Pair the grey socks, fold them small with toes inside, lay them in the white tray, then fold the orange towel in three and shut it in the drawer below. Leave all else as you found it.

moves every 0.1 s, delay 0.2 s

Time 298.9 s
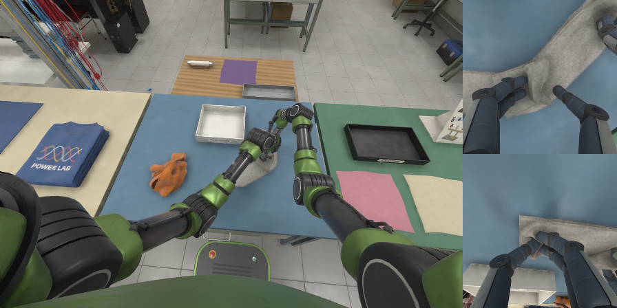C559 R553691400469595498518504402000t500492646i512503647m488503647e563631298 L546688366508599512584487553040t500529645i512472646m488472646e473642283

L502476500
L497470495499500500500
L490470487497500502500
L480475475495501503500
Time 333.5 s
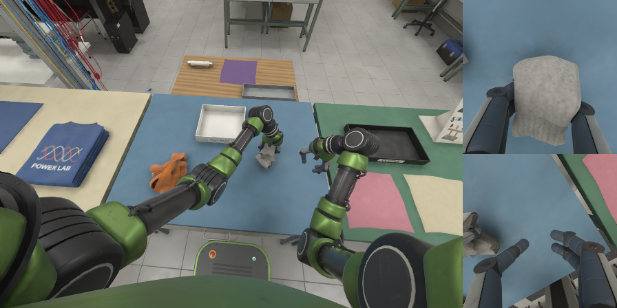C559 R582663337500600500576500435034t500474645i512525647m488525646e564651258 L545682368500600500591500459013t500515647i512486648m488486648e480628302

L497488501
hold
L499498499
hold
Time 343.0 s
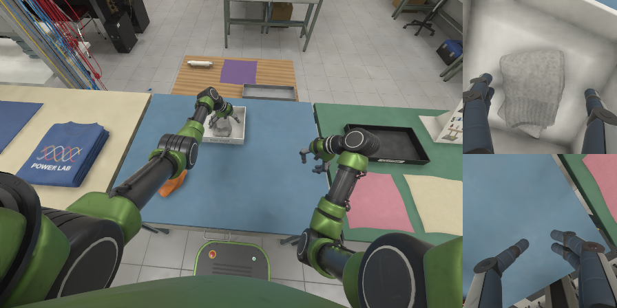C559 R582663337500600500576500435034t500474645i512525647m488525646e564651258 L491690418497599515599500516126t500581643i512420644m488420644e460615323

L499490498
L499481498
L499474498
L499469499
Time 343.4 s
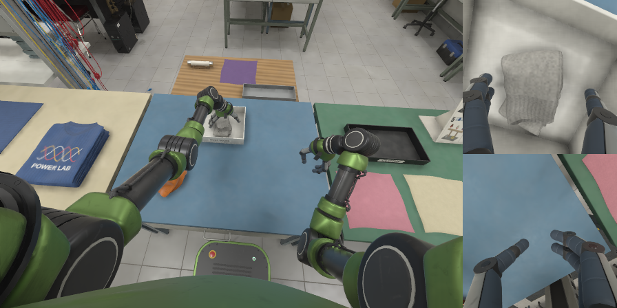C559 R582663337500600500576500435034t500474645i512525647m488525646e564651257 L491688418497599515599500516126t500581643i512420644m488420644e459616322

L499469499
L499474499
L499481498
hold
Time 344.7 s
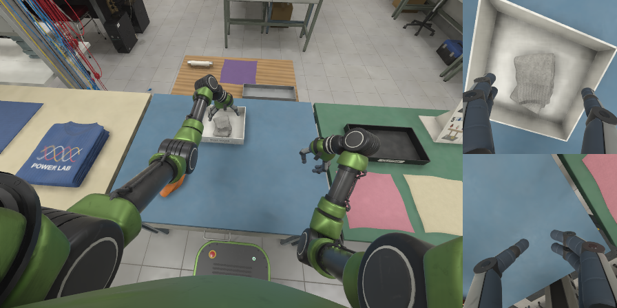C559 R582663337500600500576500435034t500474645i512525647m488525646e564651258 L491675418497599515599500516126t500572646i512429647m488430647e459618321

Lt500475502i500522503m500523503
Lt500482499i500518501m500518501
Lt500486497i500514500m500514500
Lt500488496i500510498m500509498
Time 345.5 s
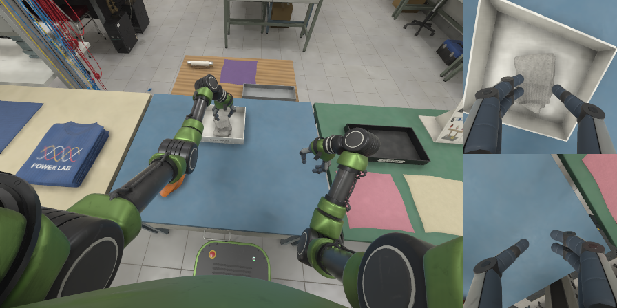C559 R582663337500600500576500435034t500474645i512525647m488525646e564651258 L491675418497599515599500516042t500527646i512468650m488468650e459618321

L499500498i500505497m500505497
L497502497
L495506495
L494514494
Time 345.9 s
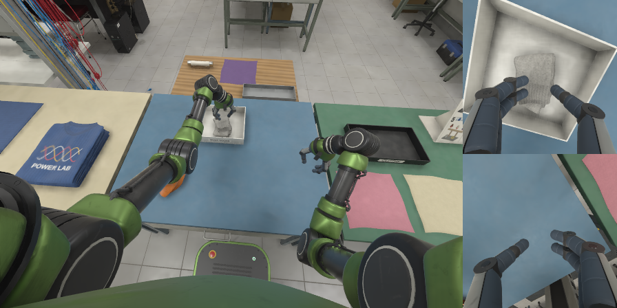C559 R582663337500600500576500435034t500474645i512525647m488525646e564651258 L491675418497599515599500516033t500526646i512475647m488475647e459618321

L494521493
L495523495
L497520496
L499510498
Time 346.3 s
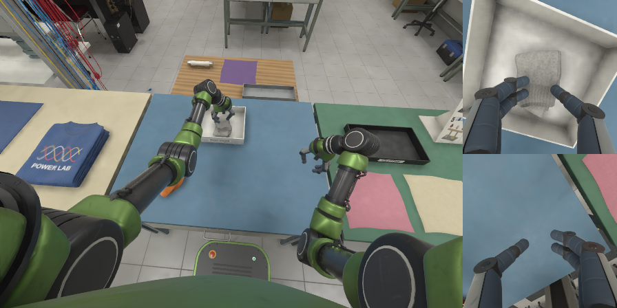C559 R582663337500600500576500435034t500474645i512525647m488525646e564651258 L489682416497599515599500516033t500526646i512475646m488475646e458620319

L499498498
L499482497
L499470493
L498462485
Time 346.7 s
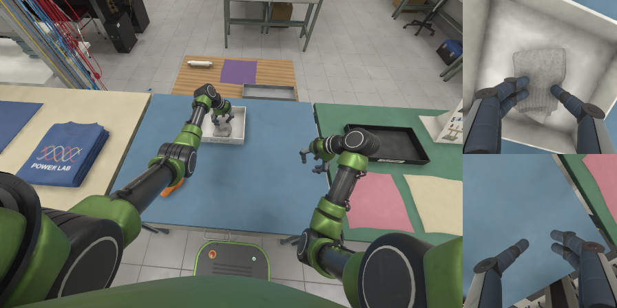C559 R582663337500600500576500435034t500474645i512525647m488525646e564651257 L489683415497599515599500516033t500526646i512475646m488475646e458621318

L497460475499499498500
L494466462498499496500
R498500500 L492474452497498494500
R491500505500497500500 L489482443496498492500
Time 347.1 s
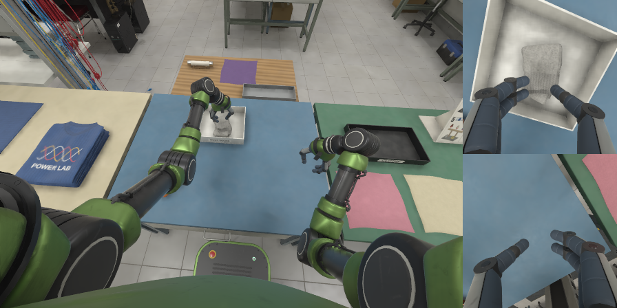C559 R582663337500600500576500435034t500474645i512525647m488525646e564651258 L488670408499599515599498517033t500526646i512475646m488475646e456628312

R483501511500493500500 L488487437495497490500
R470502521500488500500 L487490434494497489500
R460504529500484500500 L487492434494497489500
R451505535500481500500 L488492434494497489500
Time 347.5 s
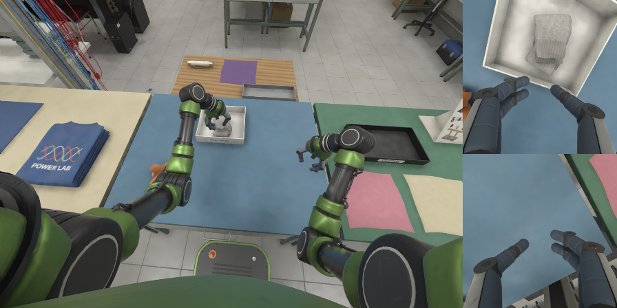C559 R577663341500600500580500440034t500474645i512525647m488525646e564650260 L484664388509599511597489520033t500526646i512475646m488475646e452640297

R447506537500479500500 L488492434494497489500
R446506538500478500500 L488491434494497489500
R446505537500478500500 L488491434494497489500
R448505536500479500500 L488491433493497489500
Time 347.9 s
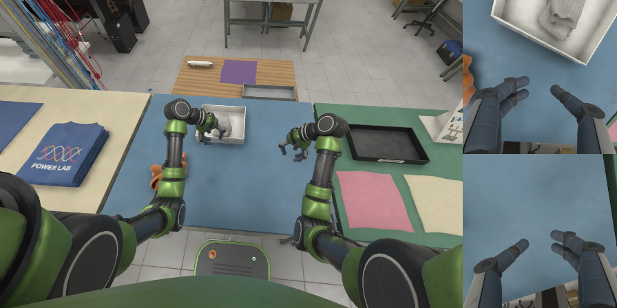C559 R560666354500600499592499461034t500474645i512525647m488525646e562647271 L480661365522597505594477525033t500526646i512475646m488475646e447648280

R451504534501480501500 L488491434493497489500
R461504527501484501500 L488492436493497489500
R473502519501489501500 L490492441494497490500
R485501510501494500500 L492494452495498492500
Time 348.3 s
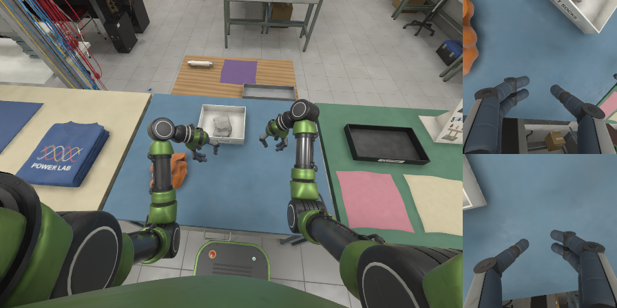C559 R543667366500600499599499485034t500474645i512525647m488525646e557642283 L476658342534594500590468530033t500526646i512475646m488475646e445652261

L495495465496499494500
L497497481
L499499492
hold
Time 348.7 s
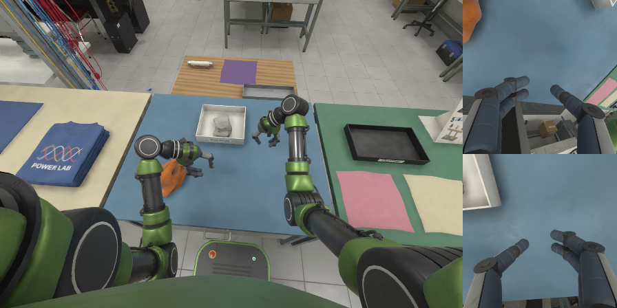C559 R539668370501600500600499490034t500474645i512525647m488525646e556640286 L474656329542591496586462534033t500526646i512475646m488475646e446653250

L500500499
hold
hold
B499505500
B497514500
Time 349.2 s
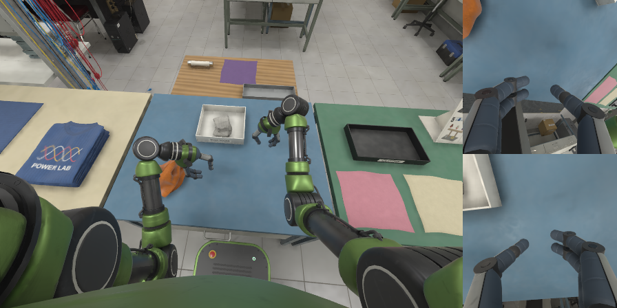C559 R539668369501600500599499490034t500474645i512525647m488525646e556640286 L474656328542591495586462534033t500526646i512475646m488475646e446653249

B495524500
R496498499 B494534500
B492543500
B491551500
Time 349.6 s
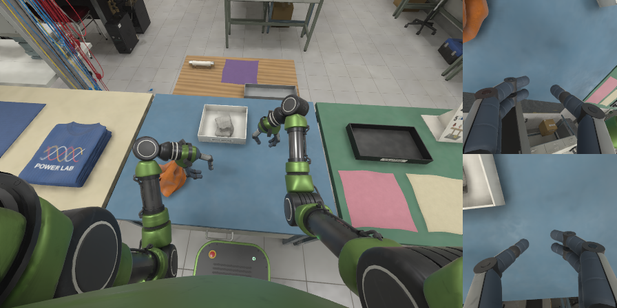C559 R538668369500600500599500490034t500474645i512525647m488525646e552640286 L473656328541591495586462534033t500526646i512475646m488475646e442653249

B489557500
B489563500
B488566500
B488568500
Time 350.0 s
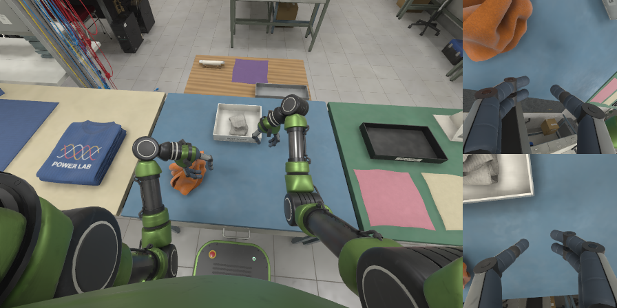C559 R539668369500600500599500490034t500474645i512525647m488525646e552640285 L474656328542591495586462534033t500526646i512475646m488475646e442653249

B487569500
B487569500
B487566500
B488562500
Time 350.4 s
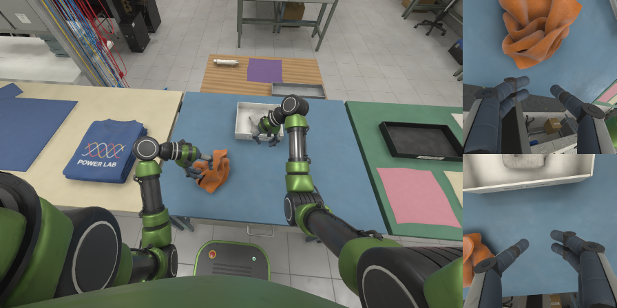C559 R539668369501600500599499490034t500474645i512525647m488525646e552640285 L474656328542591495586462534033t500526646i512475646m488475646e442653249

B490556500
B491550500
B492542500
B494534500
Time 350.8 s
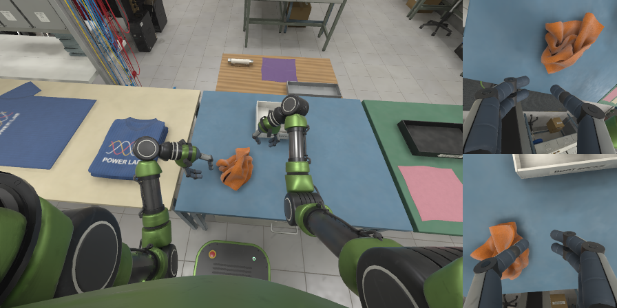C559 R540668370501600500599499490034t500474645i512525647m488525646e555640286 L475656329542591496586462534033t500526646i512475646m488475646e444653250

B496524500
B497514500
hold
hold
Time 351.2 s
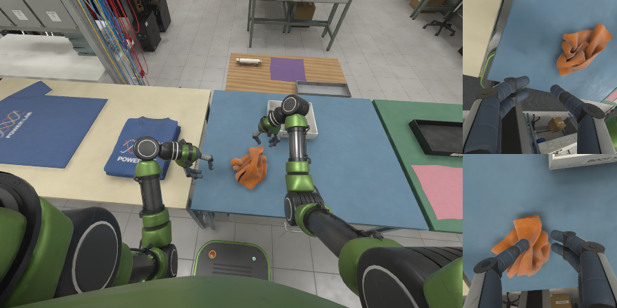C559 R540668370501600500599499490034t500474645i512525647m488525646e557640286 L475656329542591495586462534033t500526646i512475646m488475646e447653249

hold
hold
hold
R499502499t500501500i500499500m500499500
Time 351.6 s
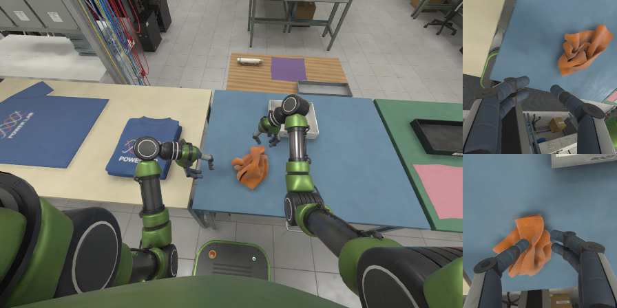C559 R539668369500600500599500490034t500474645i512525647m488525646e555640286 L474656329542591495586462534033t500526646i512475646m488475646e445653249

R500507499t500503499i500497499m500498499
R503514499t500500501i500499500m500499500
R504519500t500500501
R504524500
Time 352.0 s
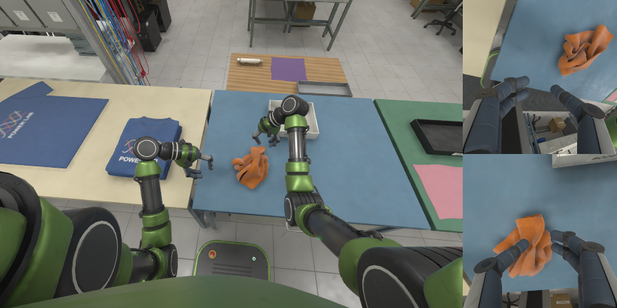C559 R539669369501600500599499490032t500475645i512524646m488524646e556640285 L474656329542591495586462534033t500526646i512475646m488475646e446653249

R503526500
R503526499t500500499
R503524499
R503519500
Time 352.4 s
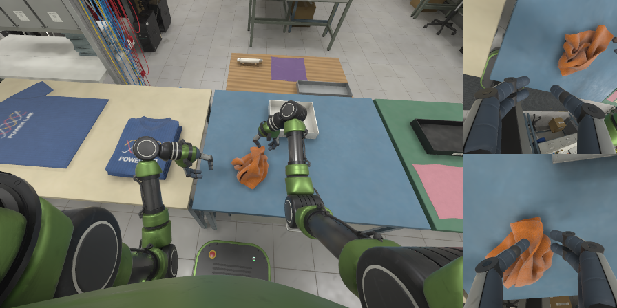C559 R540678370500600500599500490033t500475646i512524647m488524646e556641284 L474656329542591495586462534033t500526646i512475646m488475646e446653249

R502513500
R501507500
hold
R500500499
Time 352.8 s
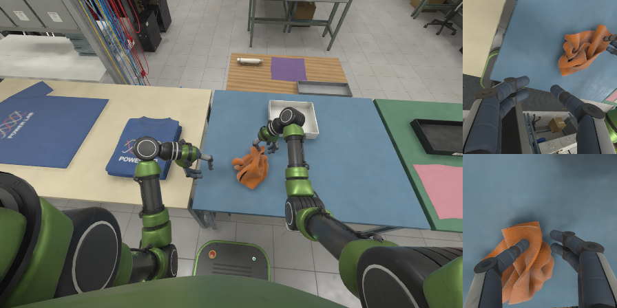C559 R541684370500600500599499490033t500475645i512524647m488524646e557642283 L474656329542591495586462534033t500526646i512475646m488475646e446653249

hold
hold
R499499499t500504500i500495500m500495500
R497499499
R496499500i500495500
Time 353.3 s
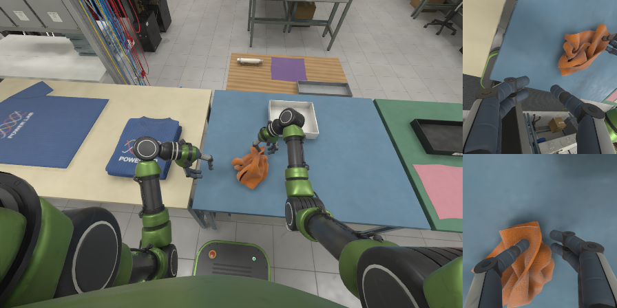C559 R541685370501600500599499490031t500475645i512523647m488524646e557642283 L474656329542591495586462534033t500526646i512475646m488475646e446653249

R496499500t500504500i500495500m500495500
R496499500t500504500i500495500m500495500
R496499499t500504500i500495500
R496499499t500504500i500495500m500495500
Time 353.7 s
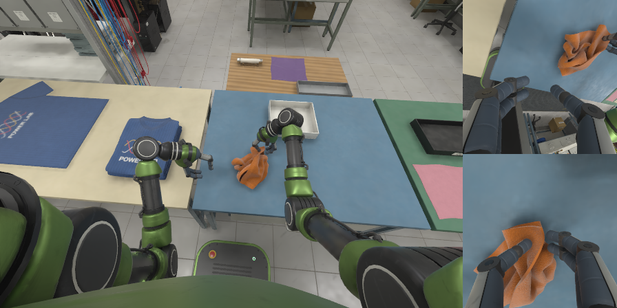C559 R540685370501600500599499490020t500480645i512517647m488517646e556642283 L474656329542591495586462534033t500526646i512475646m488475646e446653249

R496499499t500504500i500495500m500495500
R496499499t500504500i500495500m500495500
R496499499t500504501i500495500m500495500
Rt500504501i500494500m500495500
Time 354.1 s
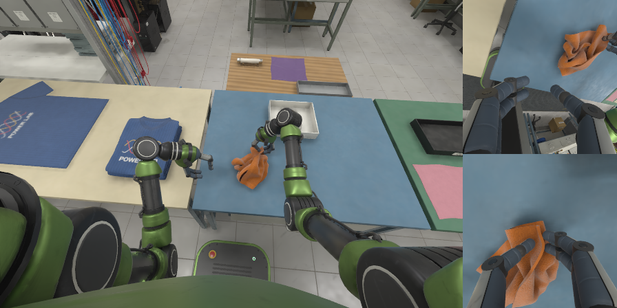C559 R538685370501600500599499490010t500485645i512512647m488512647e556642283 L474656329542591495586462534033t500526646i512475646m488475646e446653249

Rt500504500i500494500m500495500
R500500500t500506500i500494500m500495500
Rt500506500i500494500m500495500
Rt500506499i500494499m500494499
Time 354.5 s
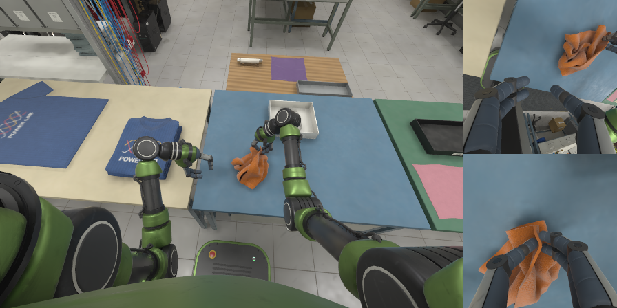C559 R538685370501600500599499490001t500489646i512506647m488507647e555642283 L474656329542591495586462534033t500526646i512475646m488475646e446653249

Rt500502499m500493499
Rt500515493i500487494m500489495
Rt500526486i500479489m500481490
Rt500535478i500473484m500475485
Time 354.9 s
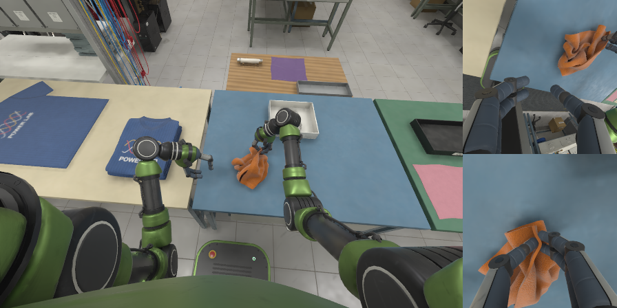C559 R538685370501600500599499490000t500489647i512504648m488505648e555642283 L474656329542591495586462534033t500526646i512475646m488475646e446653249

hold
Rt500532479
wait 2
R500492499501500501500 Lt500501499i500499500m500499500
R500484499502500501500
R501470498503500502500 L501499499t500501500
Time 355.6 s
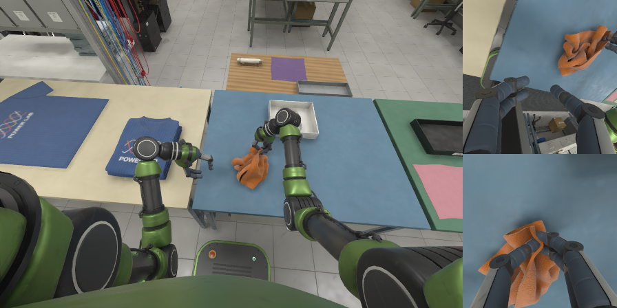C559 R538685370500600500599500490000t500492646i512503647m488504647e555642283 L474656329542591495586462534033t500526646i512475646m488475646e446653249

R501459498504499502500
R501448498506499503500 L502499499
R502442499508497503500
R503438499511495504500m500477486
